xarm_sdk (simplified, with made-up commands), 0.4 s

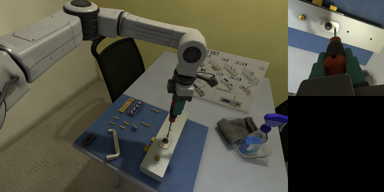R 569 -430 1014, 0 0 -100, 100 -3 0, 32. Base. Camera 165 -265 1415, 76 -8 -65, -5 -100 6
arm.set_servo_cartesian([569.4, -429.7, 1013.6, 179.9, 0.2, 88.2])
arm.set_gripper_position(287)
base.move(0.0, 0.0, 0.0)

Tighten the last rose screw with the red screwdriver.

arm.set_servo_cartesian([572.4, -427.7, 1018.7, 180.0, 0.1, 131.9])
arm.set_gripper_position(202)
